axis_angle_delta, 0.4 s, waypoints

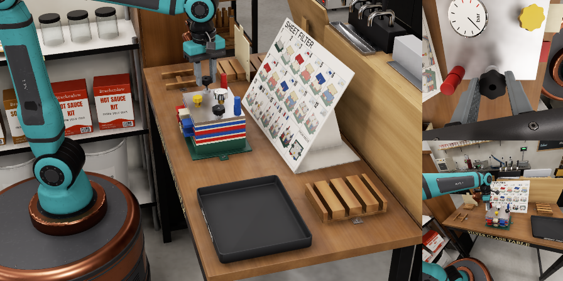R 490 -250 150, 0 0 -100, -100 -6 0, 33. Camera -73 -1692 897, 31 79 -52, 92 -39 -4

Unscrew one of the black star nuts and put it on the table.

position: 0.0 0.0 0.6; rotation: 0.39 0.92 -0.07 0.1; gripper: 0.0
